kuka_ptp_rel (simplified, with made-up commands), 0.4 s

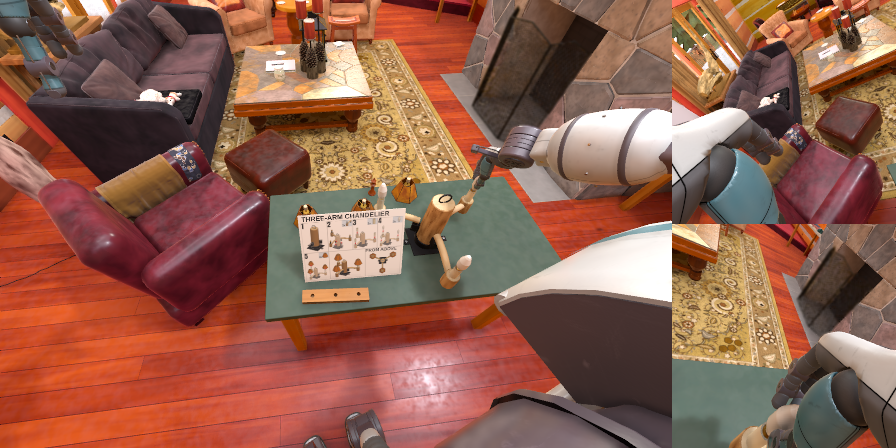R joints 69 88 -90 93 -137 43 -95, 527 -756 860, 0 2 -100, 65 -76 -2, 23, tips 21 37 153, 34 79 154, 9 81 154. L joints 83 34 -36 111 50 -113 46, 687 166 1336, 0 0 -100, -100 0 0, 119, tips 22 14 152, 30 -130 154, 6 -130 154. Torso joints 543. Base. Camera 128 -30 1512, 54 -25 -81, -42 -91 0

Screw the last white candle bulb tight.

R: PTP_REL {A1 7.08, A2 -8.78, A3 -2.84, A4 -5.83, A5 8.66, A6 30.81, A7 31.46}
R: GRIP(6.8)
R: SET_thumb({thumb_x 1.4, thumb_y 4.6, thumb_z -0.4})
R: SET_index({index_x -0.9, index_y -1.5, index_z -0.2})
R: SET_middle({middle_x -0.9, middle_y -1.6, middle_z -0.2})
L: PTP_REL {A1 0.12, A2 -0.02, A3 0.04, A4 0.05, A5 0.02, A6 -0.09, A7 0.02}
